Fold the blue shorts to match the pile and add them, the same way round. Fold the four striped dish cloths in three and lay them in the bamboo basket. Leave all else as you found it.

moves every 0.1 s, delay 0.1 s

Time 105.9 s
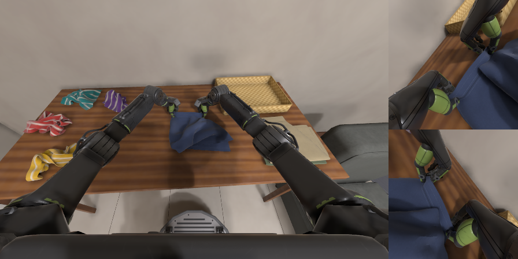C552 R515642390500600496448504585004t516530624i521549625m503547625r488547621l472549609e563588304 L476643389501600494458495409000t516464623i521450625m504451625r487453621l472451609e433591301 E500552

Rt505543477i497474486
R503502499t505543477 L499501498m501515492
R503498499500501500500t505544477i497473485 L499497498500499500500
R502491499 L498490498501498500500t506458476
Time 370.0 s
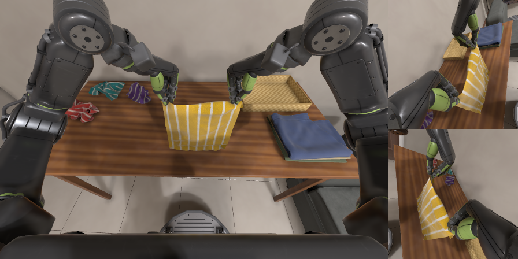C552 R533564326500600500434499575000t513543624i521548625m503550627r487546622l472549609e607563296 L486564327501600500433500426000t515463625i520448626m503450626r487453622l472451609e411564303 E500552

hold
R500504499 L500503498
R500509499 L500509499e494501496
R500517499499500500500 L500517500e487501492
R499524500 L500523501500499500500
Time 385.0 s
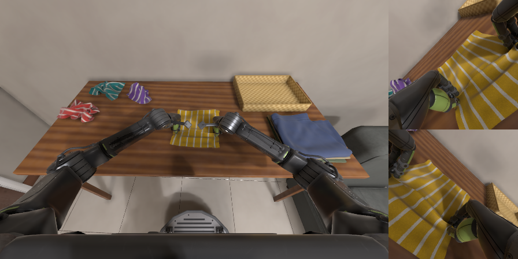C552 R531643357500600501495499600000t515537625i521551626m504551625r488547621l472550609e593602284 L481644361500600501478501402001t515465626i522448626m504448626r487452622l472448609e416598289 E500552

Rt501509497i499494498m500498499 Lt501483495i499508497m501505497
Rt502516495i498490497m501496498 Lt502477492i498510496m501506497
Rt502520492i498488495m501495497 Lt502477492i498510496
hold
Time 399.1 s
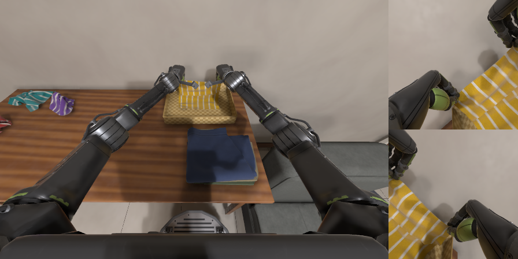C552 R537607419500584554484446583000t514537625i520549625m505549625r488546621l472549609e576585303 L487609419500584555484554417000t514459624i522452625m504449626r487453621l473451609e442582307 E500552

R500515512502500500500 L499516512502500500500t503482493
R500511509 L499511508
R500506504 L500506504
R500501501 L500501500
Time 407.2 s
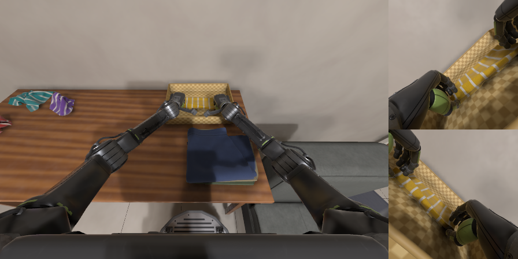C552 R536639401500589546485455588018t515530624i521565625m504562625r487563622l472564609e579602291 L486639404501589546484545412017t515469625i521437625m504437625r487437622l472435609e438597297 E500552

R500492495 L500492495
R500487493i500499500 L500488493
R500484491 L500484491
R500483490 L500482490
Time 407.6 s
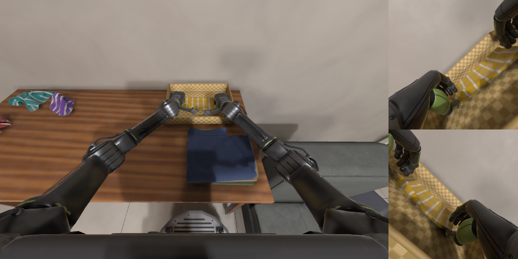C552 R536635399500589546485455588017t515531624i521563625m504562625r487563622l473565609e581602290 L486635402500589546484545412017t515469624i521437625m504437625r487437622l472435609e436598297 E500552

R500482490 L499482490
R499484491e509495501 L500484491
R499488493 L500488493
R500493496 L500493496
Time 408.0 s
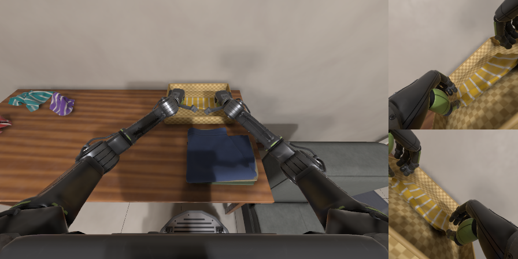C552 R536628395501589546485455588017t515531624i521563625m504562625r487563622l473565609e585601290 L486628398501589546484545412017t515469624i521437625m504437625r487437622l472435609e431597296 E500552

hold
R500498499
hold
R499497499t500494500i500506500m500506500r500506500l500506500 L500497498t500506500i500494500m500494500r500494500l500494500
R500492498499499500500t500490500i500510500m500511500r500510500l500510500 L499492497499501500500t500510500i500490500m500490500r500490500l500490500
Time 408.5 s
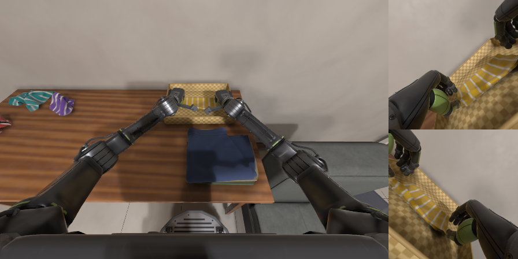C552 R536627395500589546485455588017t515531624i521563625m504562625r487563622l473565609e586601290 L486627398501589546484545412017t515469624i521437625m504437625r487437622l472435609e430597296 E500552

R501485497 L499485495498501501500t500509500
R504474494498499499500l500505500 L498474491498501501500
R505465491497498499500 L496466486497502501500e484485505
R507462489496497499500 L494463482496503501500e481481505
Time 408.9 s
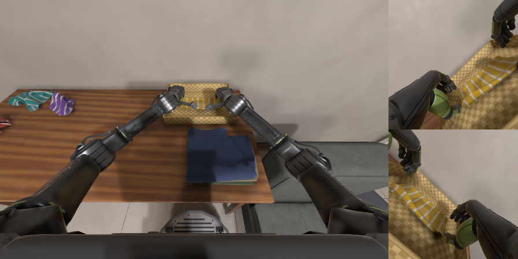C552 R537622394500590544484457589037t515521624i521572625m504573625r487573622l473575609e588598290 L486621395500590544483543411036t515479624i521427625m504427625r487427622l472425609e428595297 E500552

R508464486495497499500 L492464481495503502500
R510466483494496499500 L488466480494503502500
R511469481493496499500 L483468478493504501500
R512470478493496499500 L479470477493505501500
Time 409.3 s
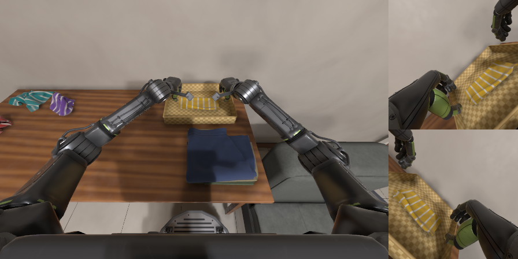C552 R541607388500593538479463590038t515521624i521573625m504573625r487573622l473576609e596591292 L482607388500593538478537410037t515479624i521427625m504427625r487427622l472425609e419588298 E500552

R512472476494495499500 L474472476493504501500
R513475474494496498500 L471475475493504501500
R513479473494496498500 L470478475494504501500
R510485478495497499500 L476485481496503501500
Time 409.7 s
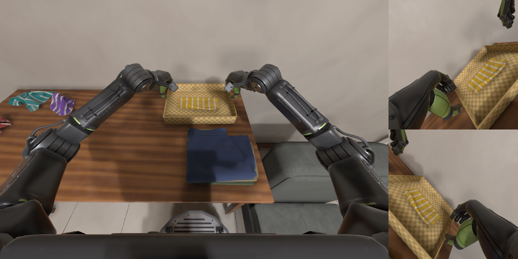C552 R546596378500596529472472592038t515521624i521573625m504573625r487573622l473576609e604584290 L472596377500596528472527408037t515479624i521427625m504427625r487427622l472425609e408581295 E500552

R507491486497498500500 L484492487497502501500
R504496493498499500500 L492496494
R502499498
hold
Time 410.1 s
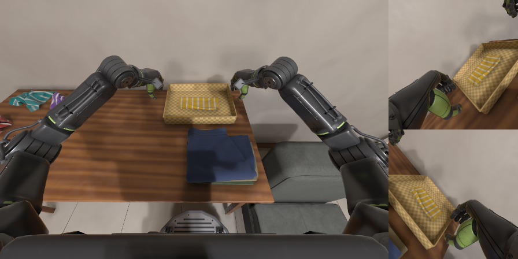C552 R549592371500597524469477592038t515521624i521573625m504573625r487573622l473576609e608581289 L464591371500597524468523408037t515479624i521427625m504427625r487427622l472425609e401578292 E500552

hold
R498502502t500506500i500494500m500494500r500494500l500493500 L502502502t500493500i500505500m500506500r500506500l500505500
R496505506501501500500t500512500i500488500m500488500r500488500l500487500 L505506506501499500500t500487500i500511500m500512500r500513500l500511500
R494512513502501500500t500512500i500488500m500488500r500488500l500488500 L508513512t500487500i500512500m500512500r500513500l500512500
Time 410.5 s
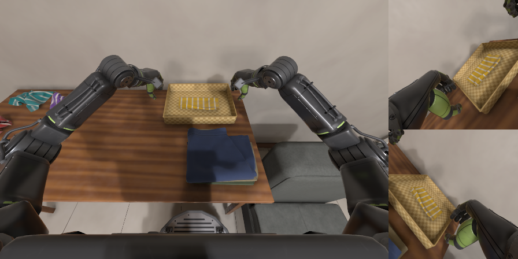C552 R549592372500597524469477592035t515522624i521571625m504572625r487572622l472574609e608581289 L465592372500597524469523408034t515478625i521428625m504428625r487428622l472426609e402578292 E500552

R492517518502501500500t500508500r500494500l500494500 L511518517502499499500t500493500i500509500r500505500l500508500
R490520521503501500500t500504499i500498499m500498499r500495500l500495500 L513521521503498499500t500495498i500502499m500501499r500504500l500506500
R490521521503501501500t500503500i500497500m500496500e486507507 L514522521503498500500t500497500i500504500m500503500
R490522521503501501500t500503499i500498500m500498500 L514522521503498500500t500496499i500503500m500502500
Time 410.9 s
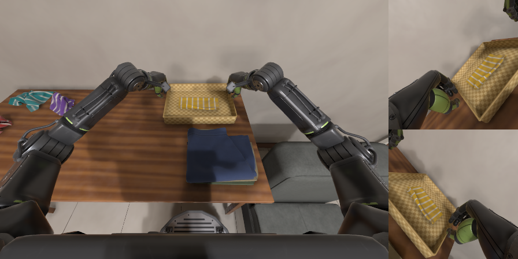C552 R546599379500596527470475592011t515534624i521560625m504560625r487560622l472562609e603585291 L469599379500596526471525408010t515465624i521440625m504440625r487440622l472439610e407582294 E500552

R491522521504502500500t501509497i500495499m500497499 L514522521503498499500t501491497i500506498m500503499
R490523521503502500500t500502500i500499500m500499500 L514522521503498499500t500499500i500501500m500501500e520507507
R490523521503501500500t500505499i500497499m500498499 L513522521504498499500t500495498i500503499m500502499
R491523520503501500500t499497501i500501500m501500500 L513522521504498500500t500503501i500498501m500500501
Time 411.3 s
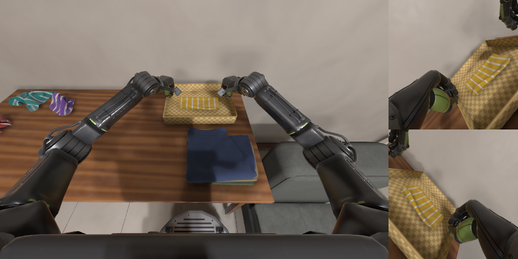C552 R542609389500595530473471592001t516540623i521556625m504557625r487558622l472559609e595588294 L475609389500596529473528408000t516459622i521445624m504442624r487442622l472441610e416586298 E500552

R492524520503501501500t500504498i500496499m500498499 L514523520503498500500t500495499i500503499m500502500
R492524520503501501500t500499500i500501500m500500501 L514522520503498499500t500503501i500499500m500499500
R493524520503501500500t501506498i500498499m500499499 L513523520t500496499i500503499m500501499
R493524520503501500500t501511497i500495498m500498499 L513523520502499499500t499505502i500498501m500499501
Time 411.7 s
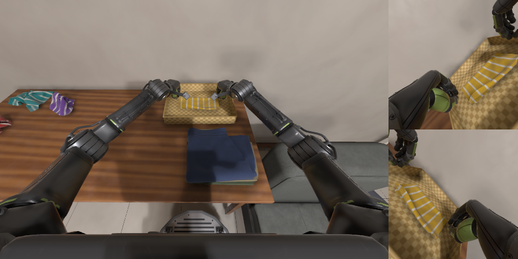C552 R538620398500594533474468591000t515541622i521554624m504556625r487558622l472559609e587591296 L481620398500594533476532408000t516458623i521445624m504444625r487442622l472441610e427589300 E500552

R493524520503501500500t501511496 L514522520503498499500m500500501
R493524519502501500500t501505498i500497499 L513522519
R494522517502501500500t500491503i500502501m500503502 L512520518502499500500
R496516513 L509514513502499500500
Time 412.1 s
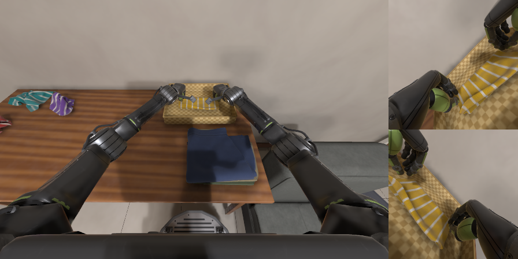C552 R535631408500593536475465590000t515546621i521555624m504554624r487558622l472559609e576592300 L487630407500594535478534409004t515462624i521443625m504443625r487442622l472441610e440589303 E500552

R497510508m500502501 L506509507
R498503503501501500500 L502503503
R499500499
hold
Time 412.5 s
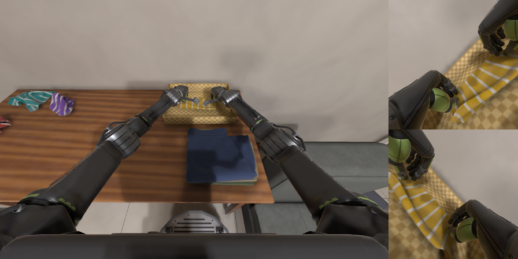C552 R533637412500593537476464590005t515537624i521557625m504557625r487558622l472559609e568590302 L490636412500593537479536409004t514463625i521443625m504443625r487442622l472441610e450587305 E500552

hold
hold
R500500498 L500499498
R500501498 L500500498
R500503498 L500502497
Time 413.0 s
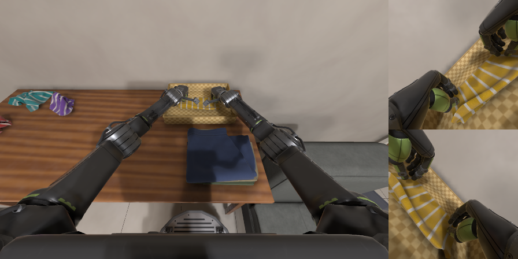C552 R534637412500593537476464590005t515537624i521557625m504557625r487558622l472559609e568590302 L490635412500593537479536409004t514463625i521443625m504443625r487442622l472441610e450587305 E500552

R500503498 L499503497501500500500
R500504498 L499503497
R500504498 L500503497
R500504498 L500504497
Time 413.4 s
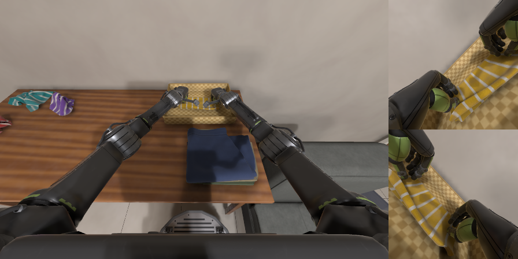C552 R534639412500593537476464590005t515537624i521557625m504557625r487558622l472559609e568591302 L490637412500593538479537409004t514463625i521443625m504443625r487442622l472441610e450588304 E500552

R499503499 L500503497
R499503499 L499502498
R500498498 L500498499
L500497499
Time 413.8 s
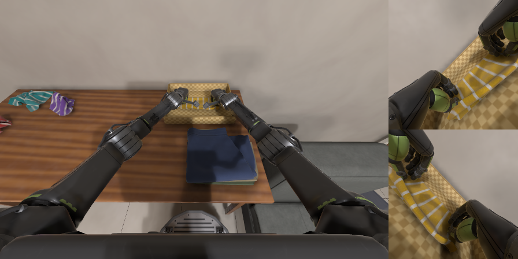C552 R534640412500593538476464590004t515538624i521557625m504557625r487558622l472559609e566591302 L490639411500593538479537409004t514463625i521443625m504443625r487442622l472441610e450588304 E500552

Rt500498501
hold
hold
Rt500499500
hold
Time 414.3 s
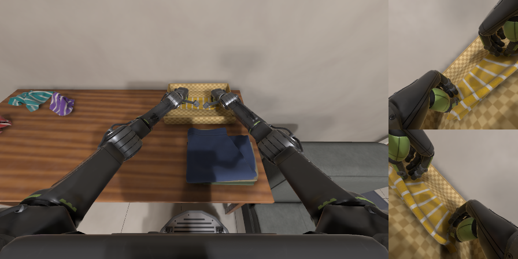C552 R534640412500593537476464590005t515537624i521557625m504557625r487558622l472559609e567591302 L490638411500593537479537409004t514463625i521443625m504443625r487442622l472441610e450588304 E500552

L499500497
L499501494
Rt500498500 L499501491500499499500
L499501489
L500500487
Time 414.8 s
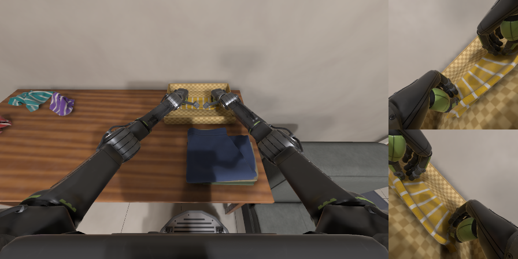C552 R534640412500593537476464590005t515537624i521557625m504557625r487558622l472559609e567591302 L490639410500593537479537409004t514463625i521443625m504443625r487442622l472441610e448590303 E500552

L500500486
L500499487
Rt500499501 L500499487
L500500486
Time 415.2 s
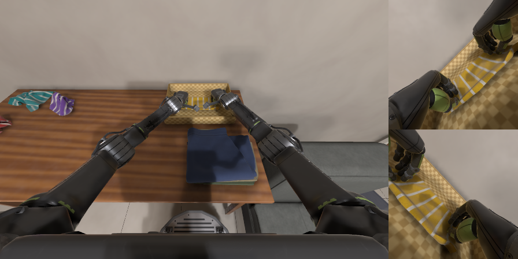C552 R534640412500593537476464590005t515537624i521557625m504557625r487558622l472559609e567591302 L490640405500593538480537409004t514463625i521443625m504443625r487442622l472441610e443595300 E500552

L500500486
L499499487
L500499489
L500499492
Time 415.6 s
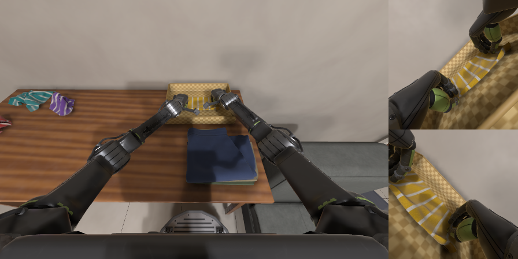C552 R534640412500593537476464590005t515537625i521557625m504557625r487558622l472559609e567591302 L490640399500593538480537409004t514463625i521443625m504443625r487442622l472441610e439598297 E500552

L500499494
L500499497
Rt500498500
hold
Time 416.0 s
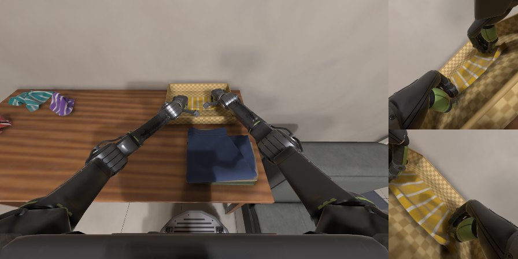C552 R534640412501593537476464590005t515537625i521557625m504557625r487558622l472559609e567591302 L490640397500593538480537409004t514463625i521443625m504443625r487442622l472441610e438600296 E500552

hold
R500493498500500501500 L500492498
R500485498 L500485496
R500474498t499500500 L498475494500501501500
R501466497500499500500t500501500 L496467491500502501500e485490504
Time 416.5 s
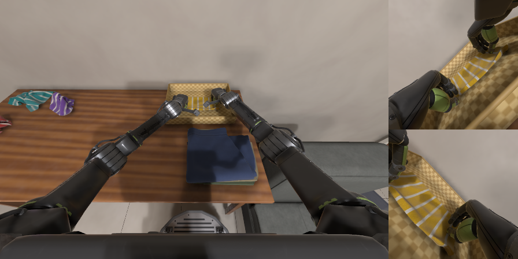C552 R534638412500593537476464590006t515535624i521557625m504557625r487558622l472559609e569591302 L490637396500593538480537409004t514463625i521443625m504443625r487442622l472441610e436599296 E500552

R504463490 L493463490499502501500e482487505
R508465481499499500500 L490465489e482488504
R512468473498499500500 L488467489498501500500
R514468468498499500500 L485468489498502500500
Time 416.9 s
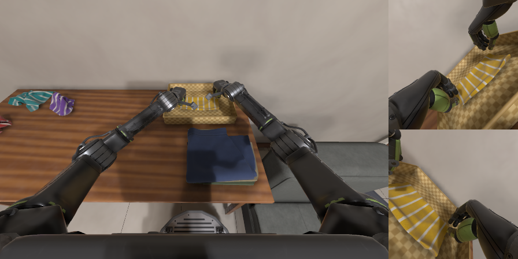C552 R536623408499593537476464590006t515536624i521557625m504557625r487558622l472559609e578590300 L487623393500593537477536409004t514463625i521443625m504443625r487442622l472441610e429595297 E500552

R513469467497499500500 L483469487498502501500
R512471468497499500500 L482470486497502501500
R512471469497498499500 L482471484497502501500
R512472469496498499500 L481471482496502501500
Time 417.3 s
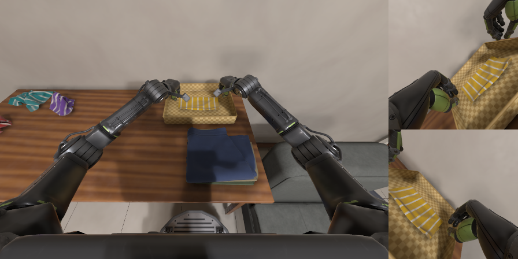C552 R541610395499594534474467591005t515536624i521557625m504557625r487558622l472559609e592590295 L480610387500594534475533409004t514463625i521443625m504443625r487442622l472441610e420590297 E500552

R511472468495498500500e523486493 L480472479496503501500
R511473468495498500500 L479473478496503501500
R511474469496498499500 L479474477496502500500
R510477470496498499500 L480478477496502500500
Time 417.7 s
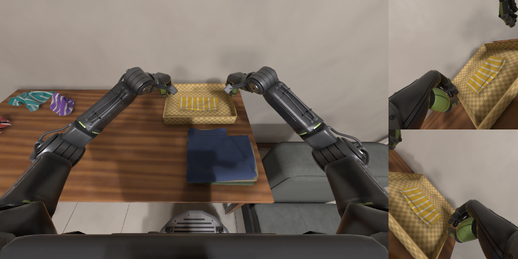C552 R546599381499596529472472592005t515536624i521557625m504557625r487558622l472559609e602585291 L472599379500596529471528408004t514463625i521443625m504443625r487442622l472441610e410585294 E500552

R508483477496498500500 L484483482497502501500
R505489485 L489489488498501501500
R502495493 L495494494
hold
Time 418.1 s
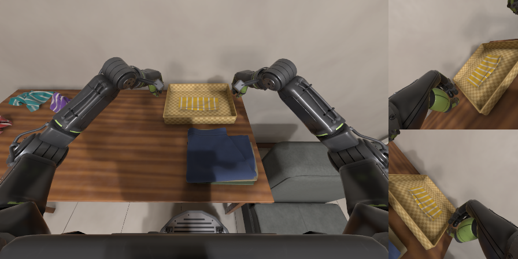C552 R550592371499597525469476592005t515536624i521557625m504557625r487558622l472559609e608582288 L465592372500597525469524408004t514463625i521443625m504443625r487442622l472441610e403581292 E500552

hold
hold
R500498498
B500503500
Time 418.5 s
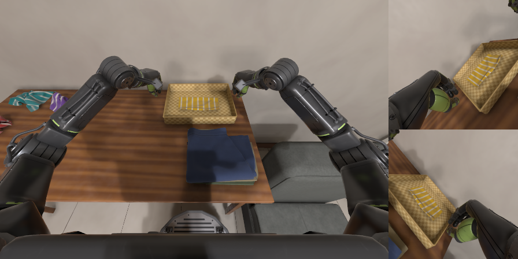C552 R550592371499597525469476592005t515536624i521557625m504557625r487558622l472559609e608582288 L464592371500597525469523408004t514463625i521443625m504443625r487442622l472441610e403581291 E500552

B500507500
B500513500
L497500499 B500518500
B500524500
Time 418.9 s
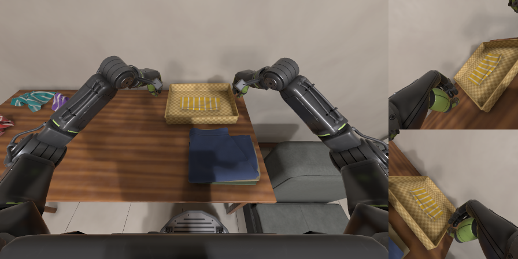C552 R549592371499597525469476592005t515536624i521557625m504557625r487558622l472559609e609582288 L464591371499597525469523408004t514463625i521443625m504443625r487442622l472441610e403581291 E500552

B500529500
B500533500
B500538500
B500542500
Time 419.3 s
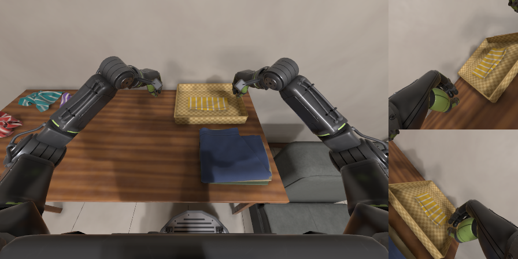C552 R550592371499597525469476592005t515536624i521557625m504557625r487558622l472559609e610582288 L464592371500597525469523408004t514463625i521443625m504443625r487442622l472441610e404581291 E500552

B500547500
B500551500
B500554500
B500557500
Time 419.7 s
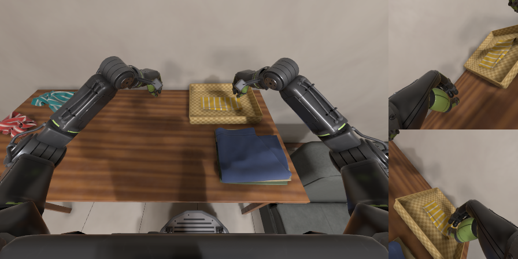C552 R550592371499597525469476592005t515536624i521557625m504557625r487558622l472559609e611582288 L464592371500597525469523408004t514463625i521443625m504443625r487442622l472441610e405581291 E500552

R499499499 B500560499
B500563499
B500566500
B500568500
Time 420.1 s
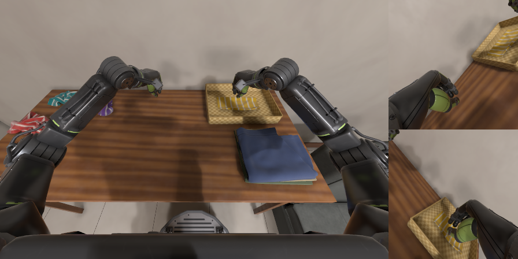C552 R550592371499597525469476592005t515536624i521557625m504557625r487558622l472559609e612582288 L464592371499597525469523408004t514463625i521443625m504443625r487442622l472441610e406581291 E500552

B500569500
B500570500
B500570500
B500571500
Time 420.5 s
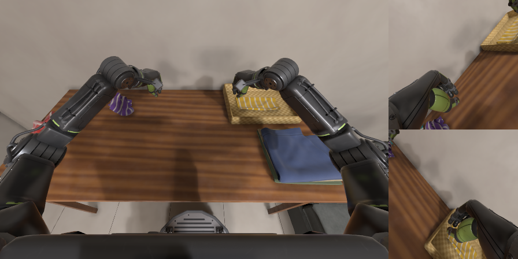C552 R550592371499597525469476592005t515536624i521557625m504557625r487558622l472559609e612582288 L464592371500597525469523408004t514463625i521443625m504443625r487442622l472441610e407581291 E500552

B500571500
B500570499
B500569499
B500569500
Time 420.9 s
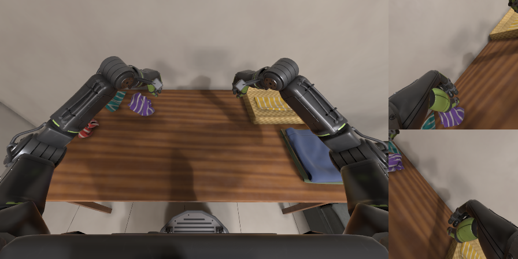C552 R550592371499597525469476592005t515536624i521557625m504557625r487558622l472559609e613582288 L464592371500597525469523408004t514463625i521443625m504443625r487442622l472441610e407581291 E500552

B500567500
B500564500
B500562500
B500559500
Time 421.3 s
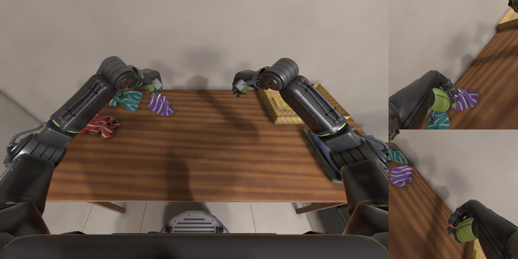C552 R550592371499597525469476592005t515536624i521557625m504557625r487558622l472559609e612582288 L465592371500597525469523408004t514463625i521443625m504443625r487442622l472441610e407581291 E500552

B500556500
B500552500
B500548500
B500545500
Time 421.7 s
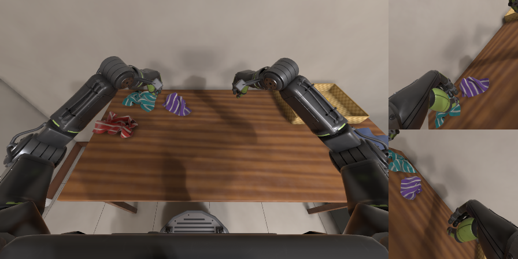C552 R550592371499597525469476592005t515536624i521557625m504557625r487558622l472559609e612582288 L465592371500597525469523408004t514463625i521443625m504443625r487442622l472441610e406581291 E500552

B500541499
B500536499
B500530500
B500526500
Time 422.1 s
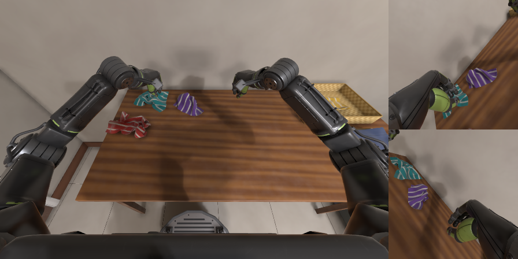C552 R550592371499597525469476592005t515536624i521557625m504557625r487558622l472559609e611582288 L465592371500597525469523408004t514463625i521443625m504443625r487442622l472441610e405581291 E500552

B500521500
B500515500
B500510500
hold
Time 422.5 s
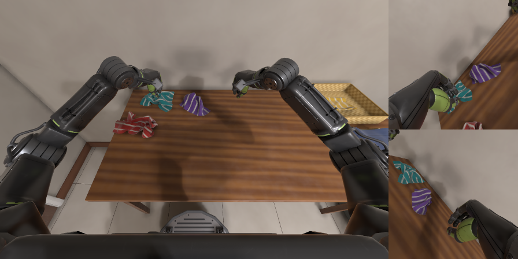C552 R550592371499597525469476592005t515536624i521557625m504557625r487558622l472559609e610582288 L465592371500597525469523408004t514463625i521443625m504443625r487442622l472441610e404581291 E500552

hold
hold
hold
hold
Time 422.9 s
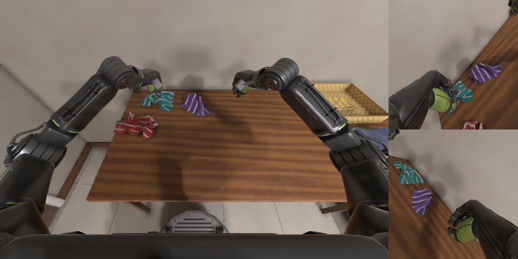C552 R550592371499597525469476592005t515536624i521557625m504557625r487558622l472559609e608582288 L464592371500597525469523408004t514463625i521443625m504443625r487442622l472441610e403581291 E500552

hold
R499504500501498501500t500492500i500509500m500509500r500508500l500509500
R498511503501496502500t500489500i500511500m500511500r500510500l499511500
R496522506502492503500r500509500l500509500
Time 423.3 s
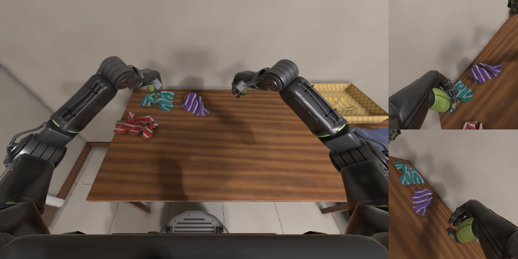C552 R550594371498597525468475591014t515532624i521561625m504562625r487562622l472564609e609582287 L464592371500597525469523408004t514463625i521443625m504443625r487442622l472441610e403581291 E500552

R494530509503489504500
R492535511504487505500l501501500
R490535512504486505500
R488534513504486505500
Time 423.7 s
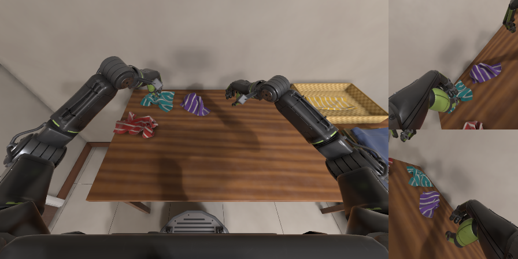C552 R546607376488595528454470584027t515526624i521568625m504568625r487569622l472570609e608588284 L464592371500597525469523408004t514463625i521443625m504443625r487442622l472441610e403581291 E500552

R487532514504487505500
R486532514504488505500
R485531514504489504500
R483530515504490504500
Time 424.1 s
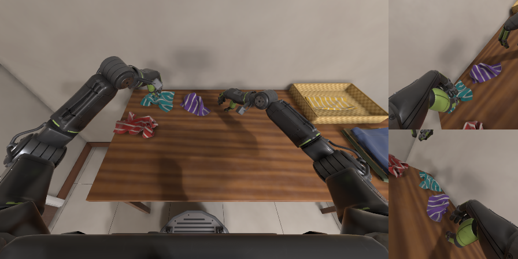C552 R540621382476593529441462572027t515526624i521568625m504568625r487569622l473570609e603592285 L464592371500597525469523408004t514463625i521443625m504443625r487442622l472441610e403581291 E500552

R480529515504491503500
R479527516504491503500
R480523515504492503500
R485516511503494502500
